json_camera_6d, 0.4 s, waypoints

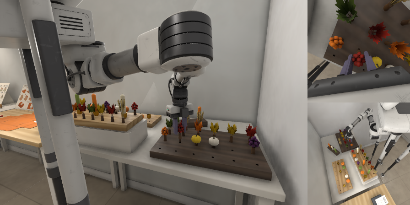R 118 126 695, 5 97 24, 92 -13 36, 33. Base. Camera 382, -5 -97 -23
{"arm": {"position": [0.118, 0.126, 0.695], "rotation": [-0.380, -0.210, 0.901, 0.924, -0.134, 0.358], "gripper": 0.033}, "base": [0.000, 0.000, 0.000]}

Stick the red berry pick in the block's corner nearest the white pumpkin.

{"arm": {"position": [0.111, 0.066, 0.687], "rotation": [-0.380, -0.211, 0.901, 0.924, -0.133, 0.358], "gripper": 0.028}, "base": [0.000, 0.000, 0.000]}
